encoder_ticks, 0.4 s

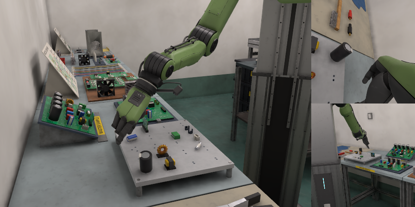R joints 21 20 65 -50 -13, 585 -404 67, -5 -44 -90, 100 3 -7, 30, tips 15 15 124, 15 78 125, 6 43 74, -10 40 66. Torso joints 867. Base. Camera 1205 -19 414, -86 -40 -33, -41 91 -2
2289,2275,2786,1475,1904,30,15,15,124,15,78,125,6,43,74,-10,40,66,867,0,0,2048

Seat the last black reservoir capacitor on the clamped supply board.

2422,2202,2679,1395,1738,30,15,15,124,15,77,125,6,43,74,-10,40,66,867,0,0,2048
